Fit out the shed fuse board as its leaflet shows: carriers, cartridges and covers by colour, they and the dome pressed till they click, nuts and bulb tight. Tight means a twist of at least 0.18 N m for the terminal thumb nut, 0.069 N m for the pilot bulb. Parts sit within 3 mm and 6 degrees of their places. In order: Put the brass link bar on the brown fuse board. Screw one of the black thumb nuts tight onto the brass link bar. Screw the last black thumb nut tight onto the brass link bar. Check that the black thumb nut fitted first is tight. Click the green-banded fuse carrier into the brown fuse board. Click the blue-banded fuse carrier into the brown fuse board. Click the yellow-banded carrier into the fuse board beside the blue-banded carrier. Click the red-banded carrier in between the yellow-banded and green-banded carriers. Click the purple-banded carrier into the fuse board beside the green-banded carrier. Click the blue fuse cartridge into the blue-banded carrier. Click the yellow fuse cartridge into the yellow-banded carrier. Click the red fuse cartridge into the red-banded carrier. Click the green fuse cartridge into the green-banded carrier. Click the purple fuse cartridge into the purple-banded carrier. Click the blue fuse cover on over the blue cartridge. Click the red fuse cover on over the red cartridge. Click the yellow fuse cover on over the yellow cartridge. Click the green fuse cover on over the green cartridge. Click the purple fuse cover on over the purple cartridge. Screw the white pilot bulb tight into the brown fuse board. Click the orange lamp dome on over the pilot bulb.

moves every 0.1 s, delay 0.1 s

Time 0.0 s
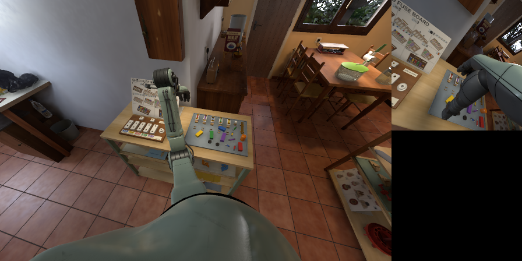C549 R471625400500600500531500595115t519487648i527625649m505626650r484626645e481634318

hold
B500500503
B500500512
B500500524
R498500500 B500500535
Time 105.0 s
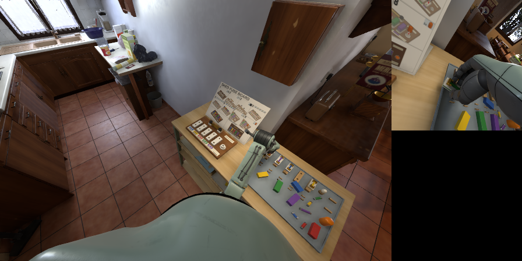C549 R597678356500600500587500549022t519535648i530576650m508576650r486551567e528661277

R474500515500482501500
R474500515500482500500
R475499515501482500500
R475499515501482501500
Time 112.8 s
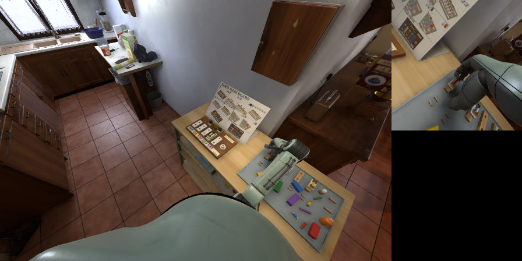C549 R617679350499600500553500585070t519512648i531601650m508600649r487548579e544656273

R548502475500519499500
R546504477500518499500
R535509482499514499500
R523512488499509499500
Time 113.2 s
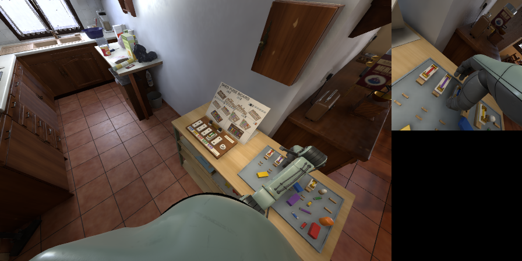C549 R636680340499600501572500569070t519512648i531601650m508600649r487548579e550654273

R511508495
R503502499500501499500
hold
hold
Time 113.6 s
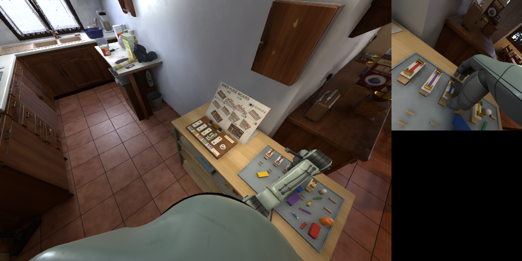C549 R642684337499600500578500563070t519512648i531601650m508600649r487548579e552653272

hold
hold
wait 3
R499509500
R499518500500499500500
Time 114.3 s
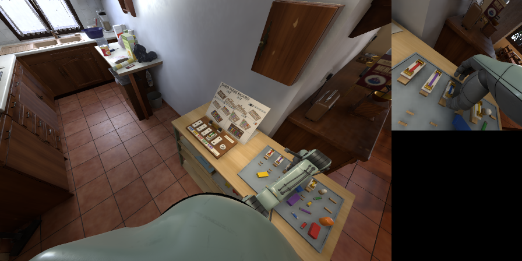C549 R642684337500600500578500563070t519512648i531601650m508600649r487548579e551653272

R499520500
R500515500
R499508500
hold
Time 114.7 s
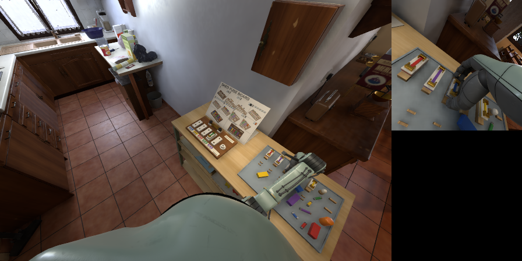C549 R642691337499600500577500564070t519512648i531601650m508600649r487548579e550654271

R500500500
hold
Rt500504500i500498500m500499500
Rt500507500i500494500m500495500
hold
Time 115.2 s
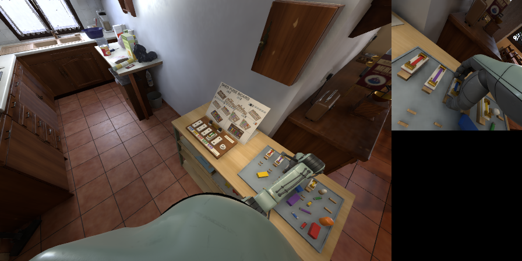C549 R642692337500600500577500564067t520513648i531600650m508600649r487548579e550654271

Rt500505500i500495500m500496500
Rt500504500i500495500m500496500
Ri500495500m500496500
Rt500498500i500500501m500496500
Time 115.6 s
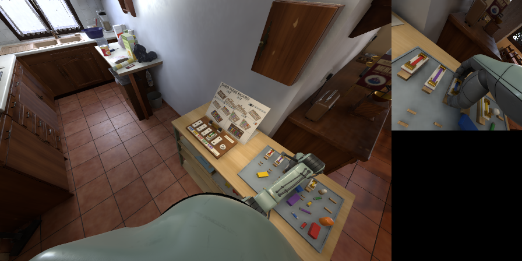C549 R642692337500600500577500564056t520519649i531594650m508594649r487548579e550654271

Rt500501500i499500500m500501500
Rt501513498i499494499m500496499r500500499
Rt502526496i499488498m500491498r500500496
Rt502532493i499484497m500485496
Rr500500496
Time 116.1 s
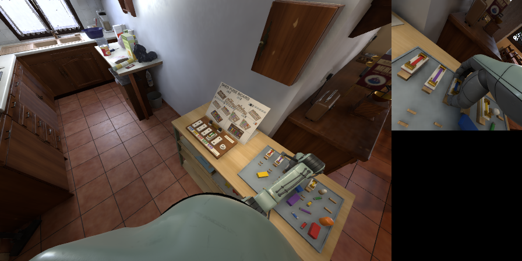C549 R642692337500600500577500564053t520521648i530593650m508593649r487548577e550654271

Rt502531493i499482497m500484496r500500497
Rr500500497
Rm499484496r500501497
R500499500t503532492r500501497
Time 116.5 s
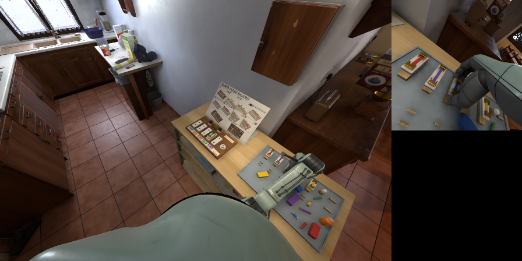C549 R642692337500600500577500564052t519521649i531592650m509592649r487548573e550654271

R500495500
R500490500i498484497r500501497
R500485500
R498480501
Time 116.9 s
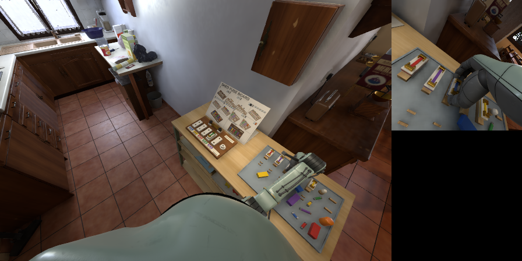C549 R642689337500600500577500564052t519521649i531592650m508592649r487550569e551654271

R489476507r500502498
R478476514
R467483522
R460492527
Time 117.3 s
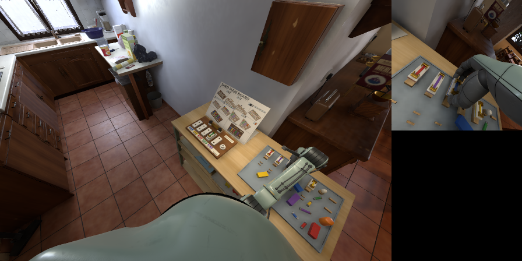C549 R635679341500600500577500564052t519521649i530592650m508592649r487552567e547654274

R456497528
R456498528
R457499528
R457498529
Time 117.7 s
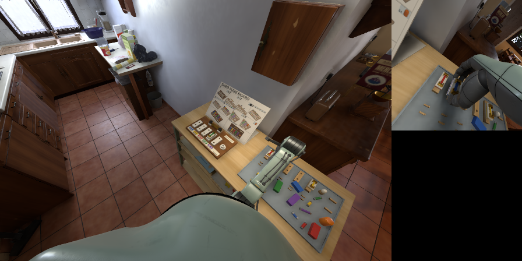C549 R616678354500600500577500564052t519521649i530592650m508592649r487552567e538657278

R456498529
R457498529
R457499528500500500500
R457499528
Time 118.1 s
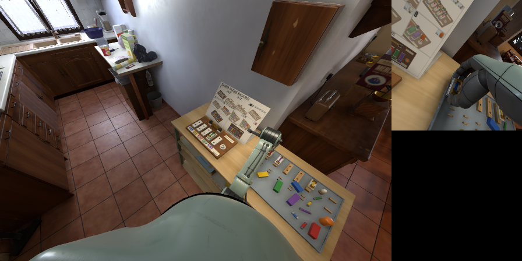C549 R597677366500600500577500564052t519521649i530592650m508592649r487552567e530659282

R456499528
R456498529
R457498529
R457498528
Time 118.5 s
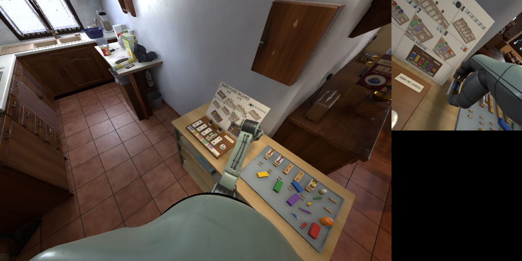C549 R578677379501600500577500563052t519521649i530592650m508592649r487552567e522658288

R457498528
R457498528
R456498528
R456498529
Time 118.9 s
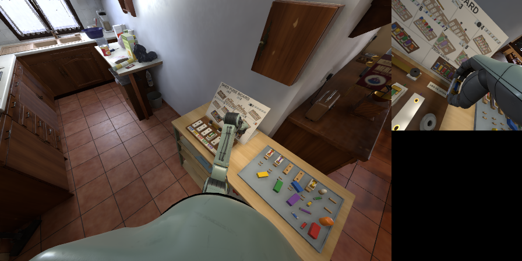C549 R561676390500600500577500563052t519521649i530592650m508592649r487552567e517656293

R457499528
R457498528
R457498528
R457498528
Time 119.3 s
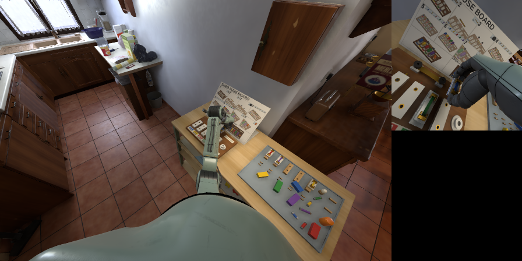C549 R539675404500600500577500563052t519521649i530592650m508592649r487552567e508650304

R457498528
R457498529
R456498528
R456499528
